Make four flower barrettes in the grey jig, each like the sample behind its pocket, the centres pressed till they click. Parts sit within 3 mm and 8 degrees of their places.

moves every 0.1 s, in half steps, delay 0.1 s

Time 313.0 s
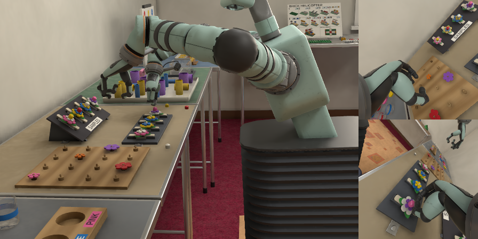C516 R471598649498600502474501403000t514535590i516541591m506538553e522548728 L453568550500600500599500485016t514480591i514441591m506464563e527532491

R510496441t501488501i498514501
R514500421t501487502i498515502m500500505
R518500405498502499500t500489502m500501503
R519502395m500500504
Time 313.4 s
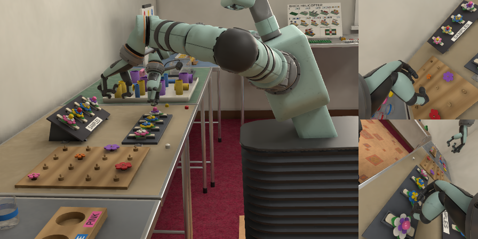C516 R473597636498600502474501403006t515526590i515553591m506537559e515546721 L453568550500600500599500485016t514480591i514441591m506464563e527532491

R519502393498500499500i500501500e452486420
R521502394
R522500392498502499500
R519502393
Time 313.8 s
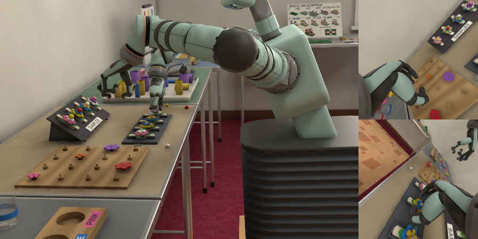C516 R477597612499600502474501403013t514521591i514557592m506537563e505543703 L453568550500600500599500485016t514480591i514441591m506464563e527532491

R519508393
R519512393
R519518402496500501500
R517522416
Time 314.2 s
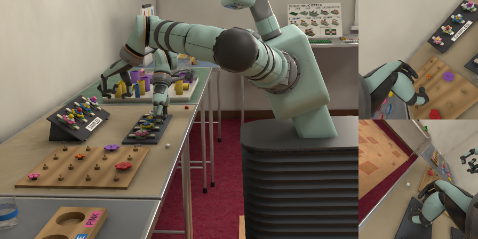C516 R481598588500600502473502404013t514521591i515557592m506537563e498543681 L453569550500600500599500485016t514480591i514441591m506464563e527532491

R513526437
R509526459
R505518481
hold
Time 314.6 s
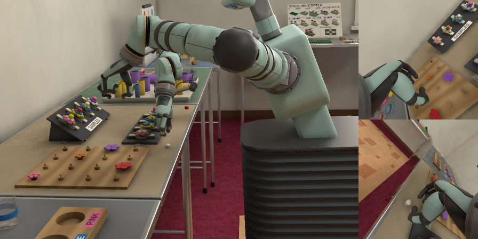C516 R484603573500600500473500404013t514521591i515557592m506537563e497547667 L453569550500600500599500485016t514480591i514441591m506464563e527532491

R502502501500502500500
hold
hold
R502518501
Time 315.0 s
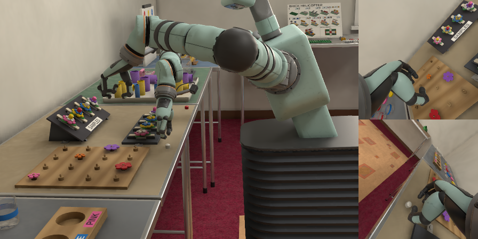C516 R484604572500600500472500404013t514521591i515557592m506537563e497547666 L453568550500600500599500485016t514480591i514441591m506464563e527532491

R502534499
R502536499
R504532501t500503500i500497500e499514496
R504520501t500505500i500495500
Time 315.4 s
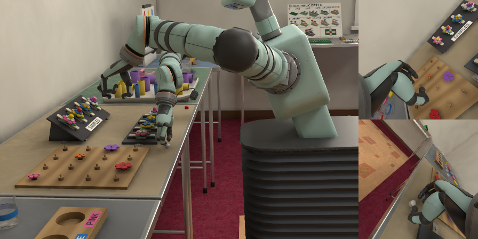C516 R484609572500600500472500404013t514521591i515557592m506537563e497551666 L453569550500600500599500485016t514480591i514441591m506464563e527532491

R502506499i500495500
Ri501495500
Ri501494500
Ri500499500
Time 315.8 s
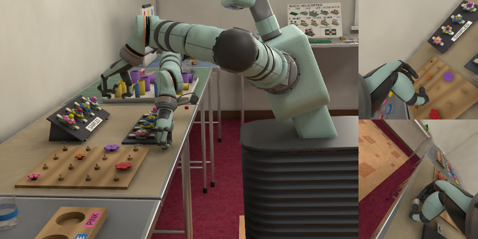C516 R484612571500600500472500404006t514526591i515552592m506537563e497552665 L453568550500600500599500485016t514480591i514441591m506464563e527532491

Rt500500498i500498498m500500499
Rt501504497i501496497m500500497
Rt501506496i501493496
Rm500500497
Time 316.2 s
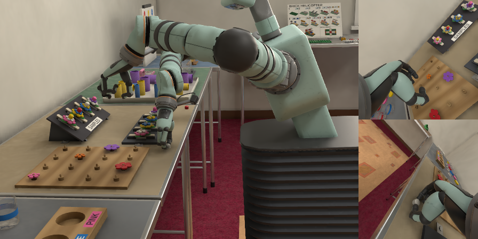C516 R484612571500600500472500404005t514526590i515550591m506537561e497552665 L453569550500600500599500485016t514480591i514441592m506464563e527532491

Rt501506499i501494498m500500497
R501494502
R501484504m500500497
R500472516t500505498i501494497
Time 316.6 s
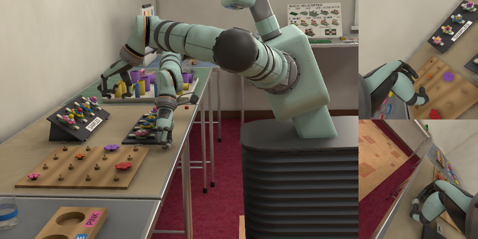C516 R484611571500600500472500404004t515527590i515549592m506537558e497551665 L453569550500600500599500485016t514480591i514441591m506464563e527532491

R495462532t500504498i501495498m500500497
R489462555t500503498i501497498
R483466574t501504498i501496498m500500498
R480474588t501505498i501495498m500501498
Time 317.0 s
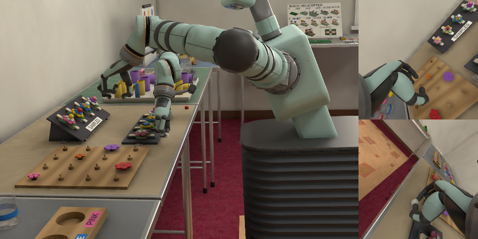C516 R482603578499600500472500404004t515526590i515548592m506537555e497547673 L453569550500600500599500485016t514480591i514441591m506464563e527532491

R478482595t501506497i501495497
R476490599t500507497i501494497
R476496601
R476500599t500509497i501492497
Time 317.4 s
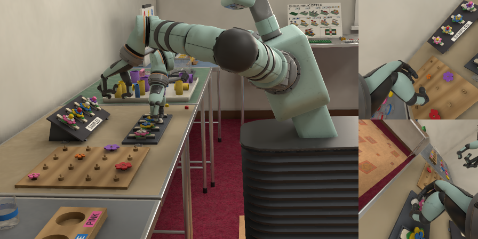C516 R476598599499600500472499404004t515526590i516548591m506538553e500545692 L453569550500600500599500485016t514480591i514441591m506464563e527532491

R475500597501500498500
R477502591t501509496e530506562
R481502582e528500549
R487502561t501507496i501494496e521504535
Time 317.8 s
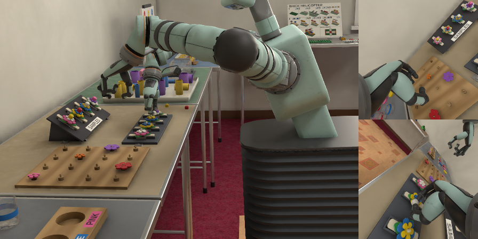C516 R471598620500600499472499404004t515526591i515548592m506538553e507547709 L453569550500600500599500485016t514480591i514441591m506464563e527532491

R491502541t501505498i501496498
R496504522t500504498m500500501
hold
hold
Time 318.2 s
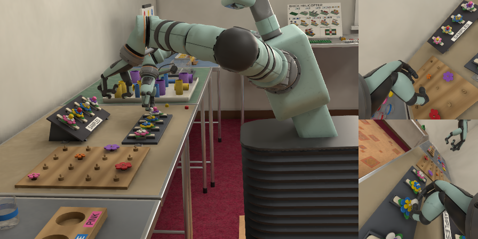C516 R468598630500600500472500404004t515526591i516548592m506538553e511548715 L453569550500600500599500485016t514480591i514441591m506464563e527532491

Rm500500501
hold
R502506501497500503500
R500512500492500506500
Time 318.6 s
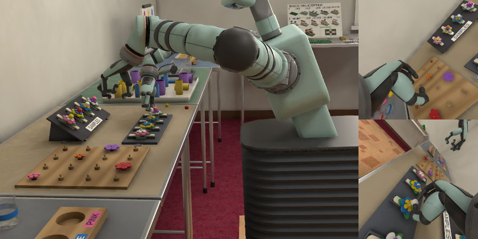C516 R468598629500600500472500404004t515526591i516548592m506538554e511548715 L453569550500600500599500485016t514480591i514441591m506464563e527532491

R499512502
R501512502
R502512501
R502512501
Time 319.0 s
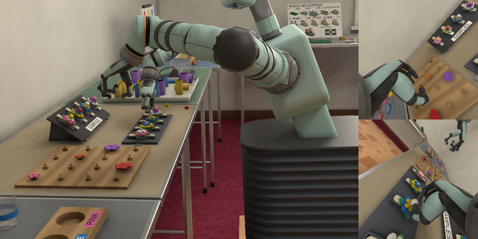C516 R468601629498600497472496404004t515526591i516548592m506538554e511551716 L453569550500600500599500485016t514480591i514441591m506464563e527532491

hold
hold
hold
Rt500502499i500498499
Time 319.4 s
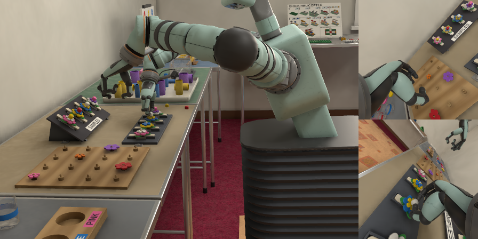C516 R468602629498600497472496404004t515526591i516548592m506538554e511552716 L453569550500600500599500485016t514480591i514441591m506464563e527532491

R502498501t501500500i500499500
Rt500499500i500501500
Rt500498500i500502500
Rt500498500i500503500
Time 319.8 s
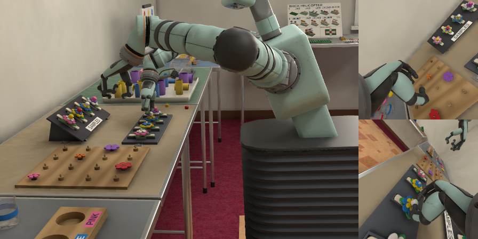C516 R468602629498600497472496404006t515525591i515549592m506538554e511551716 L453569550500600500599500485016t514480591i514441591m506464563e527532491

Rt500497500i500503500
R504498501i500505500m500500502
R504494501t500504499i500496499m499499508
R504494501i500494499
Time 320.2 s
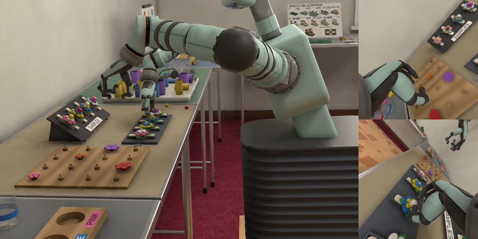C516 R468601629498600497472496404011t515522591i515553592m506538555e511551716 L453569550500600500599500485016t514480591i514441591m506464563e527532491

R506494502t500505500
R506496502t500504500i501495500m500500502
R504498501i501495500
Rt500502500
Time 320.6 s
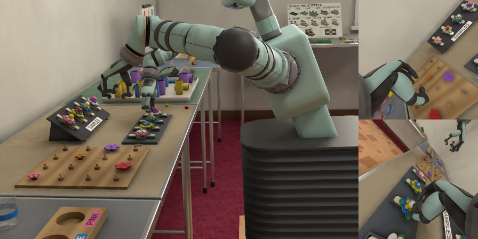C516 R468600629498600497472496404002t515527591i516547592m505537562e511550716 L453569550500600500599500485016t514480591i514441592m506464563e527532491

Rt500503500i500497500
R502504501t500504500
R504506501t500505500
R504510501t500505500
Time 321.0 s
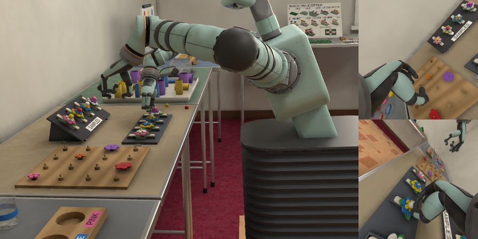C516 R468600629498600497472496404000t515531591i516543592m505536562e511550716 L453569550500600500599500485016t514480591i514441591m506464563e527532491

R502512501t500505500
R502516501t500505497i501494496m500500499
R502520501t502512492i503487491m500500497
R501522502t504518486i505481484
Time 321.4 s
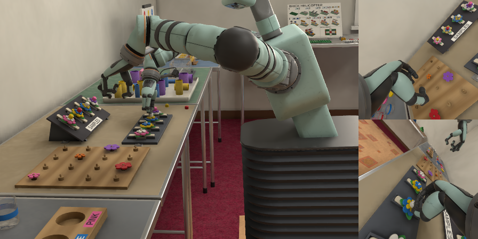C516 R469601629497600496472496404000t515534590i516543592m505537562e511551716 L454568550500600500599500485016t514480591i514441592m506464563e527532491

R501522502t504519487m500500497
Rm500500497
Ri504483487
Rm500500497
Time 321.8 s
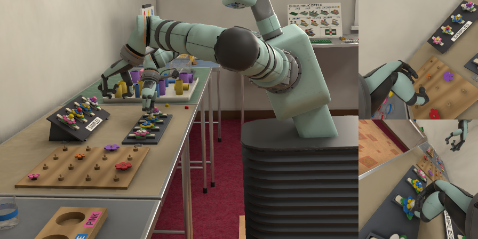C516 R469601629497600496472496404000t515535588i516542590m505537558e511552716 L454568550500600500599500485016t514480591i514441591m506464563e527532491

hold
Rm500500498
R501512502m500500498
R501506502m500500498
R502500501m500501498
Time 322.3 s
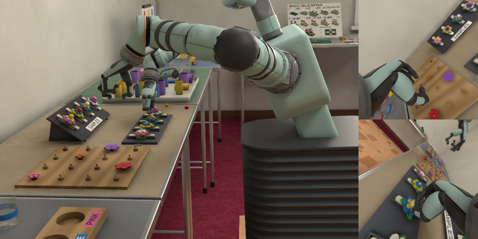C516 R468601629498600497472496404000t515535589i516541590m505537554e511552716 L453569550500600500599500485016t514480591i514441591m506464563e526532491

R502496501
R504486501i504483485
R505478504i504483485
R510482515t502512492i502490491m500500502
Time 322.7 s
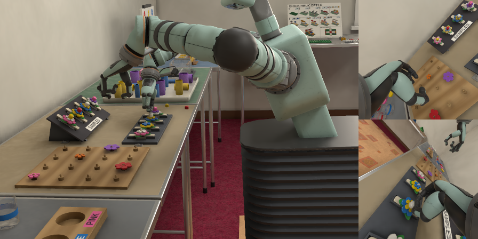C516 R468599629498600497472496404000t515535589i516541591m505538553e511550716 L453569550500600500599500485016t514480591i514441591m506464563e527532491

R519490528500502500500t501498498i500504498m500499506
R530496548500504500500t500488502i498515501m500499505
R539500567501504498500t500486502i498515501m500499507
R548502580502506499500t499489502m500500505e562484559
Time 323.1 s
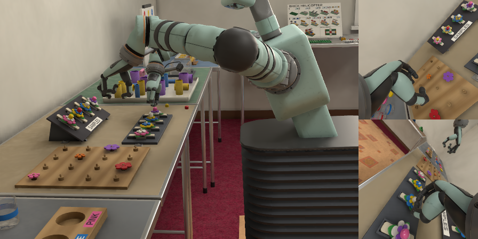C516 R473596637497600497470496405002t515529590i516550591m505537558e516548722 L453569550500600500599500485016t514480591i514441591m506464563e527532491

R552502587502506499500e575480560
R552502589503506497500
R554502590503506497500
R554508590501506496500
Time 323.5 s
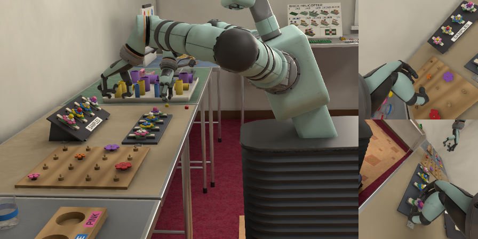C516 R484596657498600498466498406013t514521591i515557591m505537562e533545736 L453568550500600500599500485016t514480591i514441592m506464563e527532491

R552514589501506496500
R548520582503506497500
R542524572503506497500
R534526555
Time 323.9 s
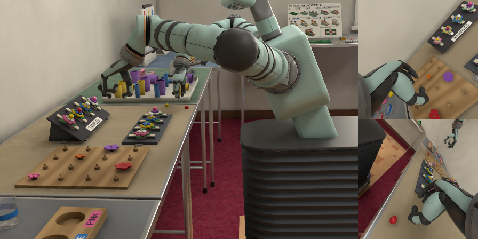C516 R495599675499600499461499408013t514521591i515557591m505537562e555542744 L453568550500600500599500485016t514480591i514441591m506464563e527532491

R523528537502502499500
R512520518
R505508505
hold
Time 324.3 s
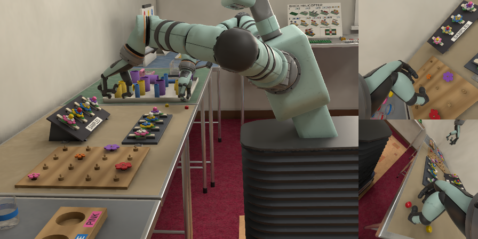C516 R499604682500600500460500408013t514521591i515557591m505537562e563540745 L453568550500600500599500485016t514480591i514441592m506464563e527532491

hold
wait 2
R501518498498500499500
R501536496
R501538498
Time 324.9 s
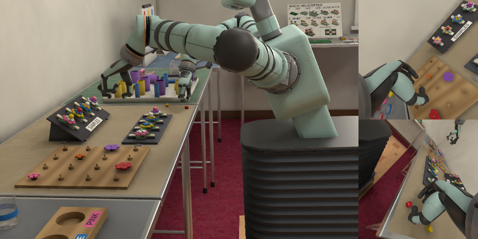C516 R499605682500600500460500408013t514521591i515557591m505537562e563540745 L453568550500600500599500485016t514480591i514441591m506464563e527532491

R502532501t501503500i500498500
R502520499t501505500i500495500
R501508496
Ri500495500
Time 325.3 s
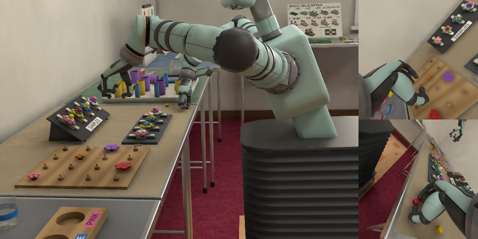C516 R499612682500600500460500408010t515524591i515555591m505537562e561543745 L453568550500600500599500485016t514480591i514441591m506464563e527532491

Ri501495500
Rt500501500i501495500
Rt499499499i500499499
Rt500502498i500498498m500500498
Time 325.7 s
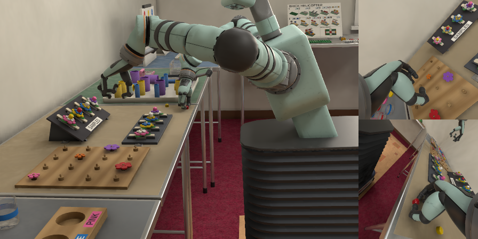C516 R499612681500600500460500408005t515526591i515550592m505537562e560543745 L453568550500600500599500485016t514480591i514441591m506464563e527532491

Rt501506497i501495497m500500497
hold
Rt501507498i501494498m500500497
R502494501i501493498
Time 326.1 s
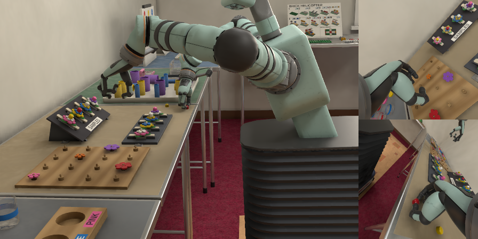C516 R499612681500600500460500408004t515527590i516549591m505537560e560543745 L453568550500600500599500485016t514480591i514441591m506464563e527532491

R501484498m500500497
R494472484t500508497i501492497
R486462467i501492496m500500497
R476462445e451502490
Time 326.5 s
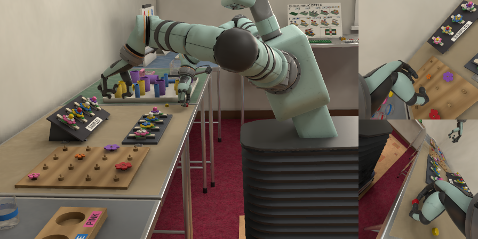C516 R498608680500600500460500408003t515527590i515549592m505537557e560542745 L453568550500600500599500485016t514480591i514441592m506464563e527532491

R467468426e424506483
R461474410m500501498e405508469
R457482401
R456488398
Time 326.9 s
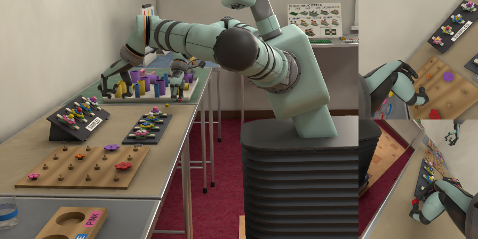C516 R491600665501600500460500408003t515527591i515549592m505537554e545543741 L453568550500600500599500485016t514480591i514441591m506464563e527532491

R456494398
R456498398
R456500398
R456502398e422502416
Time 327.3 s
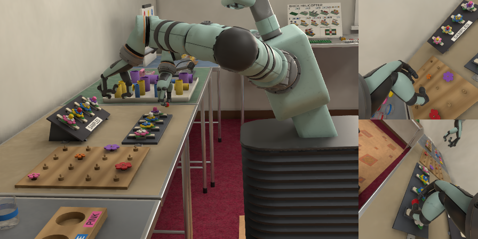C516 R480598642501600500460501408004t515527591i515549592m505538553e522546728 L453569550500600500599500485016t514480591i514441591m506464563e527532491

R457502401
R461502410
R464500419
R473502441
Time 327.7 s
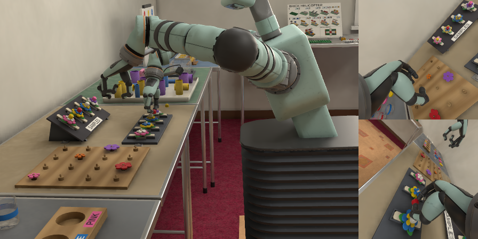C516 R470598620501600500460501408004t515527591i515549592m505538553e507547709 L453569550500600500599500485016t514480591i514441592m506464563e527532491

R484502462
R492502483
hold
R502502501
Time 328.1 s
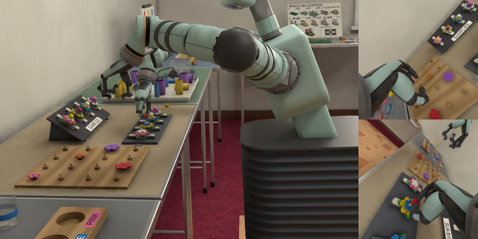C516 R466598610501600500460500408004t515527591i515549592m505538553e502548699 L453569550500600500599500485016t514480591i514441591m506464563e527532491

hold
hold
R503506503496500499500
R503512505493500496500
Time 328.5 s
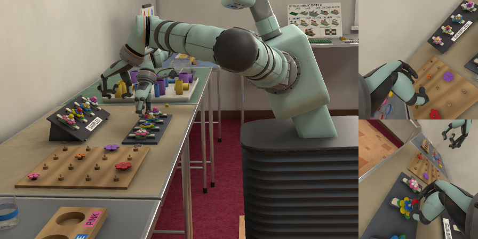C516 R465598610500600499460500408004t515527591i515549592m505538553e502548699 L453569550500600500599500485016t514480591i514441591m506464563e527532491

R501514504493500496500
R501514502
R502512501
R504510501
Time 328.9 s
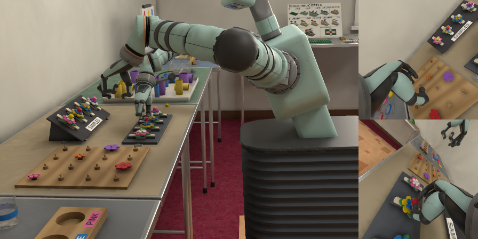C516 R465601610503600496460497409004t515527591i515549592m505538553e503551701 L453569550500600500599500485016t514480591i514441591m506464563e527532491

R504506501
hold
hold
Rt501504499i501496498
Rt500500499i500499500
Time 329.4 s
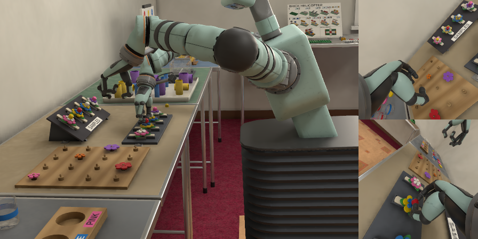C516 R466602610503600496460497409004t515527591i515549592m505538553e503552701 L453569550500600500599500485016t514480591i514441591m506464563e527532491

Rt500499500i500501500
Rt500498500i500502500
Rt500498500i500503500
R501498502t500497500i500503500
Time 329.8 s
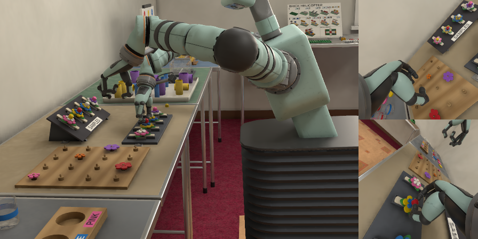C516 R466602610503600496460497409007t515525591i515551592m505538553e503552701 L453569550500600500599500485016t514480591i514441591m506464563e527532491

R501496502i499504500m500500501
R504494501t500504499i500496499m500499509
R504492499i501494499
R506492500t500505500
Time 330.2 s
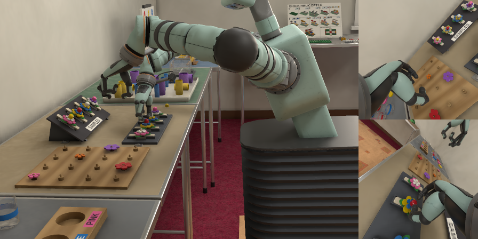C516 R466601610503600496460497409006t515525590i515551592m505537558e503551701 L453569550500600500599500485016t514480591i514441591m506464563e527532491

Rt500503500i501495500
R502498501i500495500
Rt500502500i500495500
Rt500503500
